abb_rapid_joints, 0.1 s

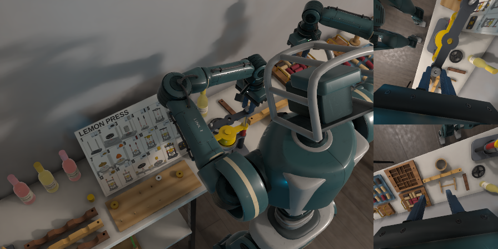R joints 124 72 -114 110 102 -95 41, 401 -361 332, 0 0 -100, 9 100 0, 50. L joints 107 1 -100 100 106 -78 12, 338 -80 283, 0 0 -100, 99 11 0, 23. Torso joints 482. Base. Camera -243 536 1321, 50 -30 -81, -53 -85 -1
T_ROB_R: MoveAbsJ [123.6,72.5,-114.0,109.8,101.8,-94.6,40.7], vmax, fine, tool0;
T_ROB_R: g_MoveTo 49.9;
T_ROB_L: MoveAbsJ [107.4,1.0,-99.8,99.7,105.8,-78.1,11.7], vmax, fine, tool0;
T_ROB_L: g_MoveTo 22.7;
Set_torso [482.4];
Set_base [0.0,0.0,0.0];

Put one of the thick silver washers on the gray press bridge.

T_ROB_L: MoveAbsJ [107.1,1.0,-100.1,99.7,105.5,-77.9,11.8], vmax, fine, tool0;
T_ROB_L: g_MoveTo 12.2;
Set_base [-0.1,0.1,0.0];
